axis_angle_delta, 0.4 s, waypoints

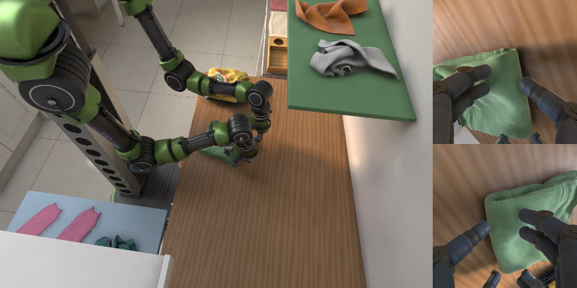R 483 -75 860, -29 24 -93, -88 30 36, 32, tips 0 -25 146, 12 24 147, -12 24 147. L 521 31 859, -33 10 -94, 74 -59 -32, 32, tips 0 25 146, 12 -24 147, -12 -25 147. Base. Camera 478 -573 1766, -7 51 -86, 99 14 0

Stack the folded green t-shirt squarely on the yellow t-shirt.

right position: 0.3 0.1 -3.4; rotation: 0.53 0.85 0.00 0.8; gripper: 3.1; thumb: 0.0 0.0 0.0; index: 0.0 -0.1 0.0; middle: 0.0 0.0 0.0
left position: 0.0 -0.2 -3.2; rotation: 0.47 0.30 -0.83 1.7; thumb: 0.0 0.0 0.0; index: 0.0 0.1 0.0; middle: 0.0 0.1 0.0
base: 0.0 0.0 0.0
